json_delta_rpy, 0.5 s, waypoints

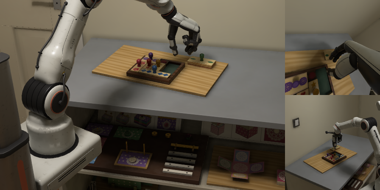R 784 -77 896, -2 4 -100, 83 -55 -4, 39, tips 21 37 177, 33 96 178, 8 96 178, -14 57 94, -30 56 85. Camera -822 -986 1753, 71 49 -50, 56 -83 -3

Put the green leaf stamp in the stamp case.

{"arm": {"position": {"x": 70.4, "y": -54.1, "z": -5.7}, "rotation": {"roll": -2.3, "pitch": -1.2, "yaw": -11.0}, "thumb": {"thumb_x": 0.2, "thumb_y": 0.1, "thumb_z": 0.0}, "index": {"index_x": 0.0, "index_y": -0.3, "index_z": 0.0}, "middle": {"middle_x": 0.0, "middle_y": -0.3, "middle_z": -0.1}, "ring": {"ring_x": -0.1, "ring_y": 0.1, "ring_z": -0.8}, "little": {"little_x": 0.7, "little_y": -0.6, "little_z": -0.5}}}
